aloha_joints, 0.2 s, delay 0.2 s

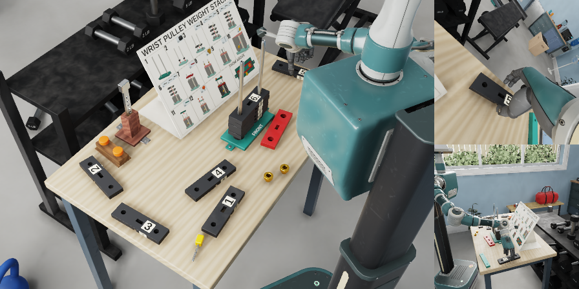R joints 58 30 -77 60 28 -77 92, 656 -276 35, -6 -7 -100, 59 -80 2, 56, tips 15 11 124, 23 83 126, 6 82 125, -10 40 66, -22 39 60. Torso joints 727. Base. Camera -425 539 1108, 60 -29 -75, -43 -90 0
[1.011, 0.530, -1.343, 1.053, 0.486, -1.350, 1.614, 0.59, 0.015, 0.011, 0.124, 0.023, 0.083, 0.126, 0.006, 0.082, 0.125, -0.010, 0.040, 0.066, -0.022, 0.039, 0.060, 0.727, 0.000, 0.000, 0.000]

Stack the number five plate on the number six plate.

[0.987, 0.501, -1.345, 0.994, 0.466, -1.306, 1.621, 0.59, 0.015, 0.011, 0.124, 0.024, 0.084, 0.125, 0.006, 0.082, 0.125, -0.010, 0.040, 0.066, -0.021, 0.040, 0.059, 0.727, 0.000, 0.000, 0.000]
